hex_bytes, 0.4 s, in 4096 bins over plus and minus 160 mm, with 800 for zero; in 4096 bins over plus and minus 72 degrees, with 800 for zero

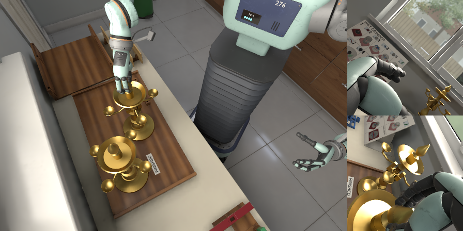R -134 516 397, 0 100 0, -18 0 -98, 26, tips 13 17 104, 21 55 106, 6 58 105. L 395 580 216, -92 -9 37, 37 9 93, 81, tips 13 10 103, 18 -89 104, 3 -89 105. Camera 829, 2 87 49, 100 -2 0

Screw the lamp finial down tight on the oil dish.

7FE8027FA8038029B2E918199407A67E67947CA7F47987CF8018027FA800800800000800800800800800800800800800
